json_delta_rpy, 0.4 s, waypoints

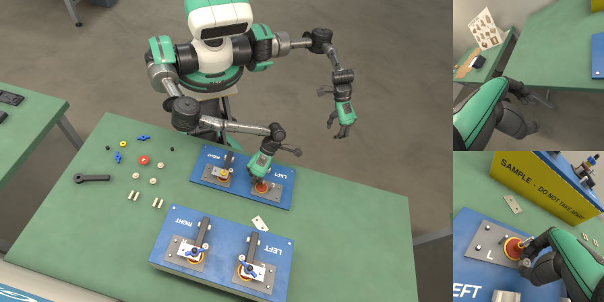R 548 54 41, -2 3 -100, 65 -76 -4, 9, tips 16 31 125, 24 53 126, 6 56 125, -10 43 56, -22 42 51. L 479 399 151, 1 -1 -100, -100 -10 -1, 36, tips 15 -21 125, 24 -72 125, 6 -72 125, -10 -40 66, -21 -39 59. Base. Camera 920 -288 990, -47 23 -85, 32 95 8

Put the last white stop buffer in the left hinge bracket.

{"right": {"position": {"x": -0.4, "y": -0.6, "z": -3.4}, "rotation": {"roll": 0.0, "pitch": 0.1, "yaw": 0.0}, "grip": 0.00, "thumb": {"thumb_x": 1.5, "thumb_y": 10.3, "thumb_z": -3.2}, "index": {"index_x": -1.6, "index_y": -5.8, "index_z": -2.1}, "middle": {"middle_x": -0.1, "middle_y": -4.0, "middle_z": -2.0}, "ring": {"ring_x": -0.1, "ring_y": 0.3, "ring_z": -0.4}, "little": {"little_x": 0.6, "little_y": -0.5, "little_z": 0.5}}, "left": {"position": {"x": -0.1, "y": -0.2, "z": 0.1}, "thumb": {"thumb_x": 0.1, "thumb_y": -0.3, "thumb_z": 0.0}, "index": {"index_x": 0.0, "index_y": -0.1, "index_z": 0.0}, "middle": {"middle_x": 0.0, "middle_y": -0.1, "middle_z": 0.0}, "ring": {"ring_x": -0.1, "ring_y": 0.4, "ring_z": -0.5}, "little": {"little_x": 0.3, "little_y": 0.0, "little_z": 0.0}}, "base": {"forward": -0.1, "left": -0.2, "turn_left": 0.0}}
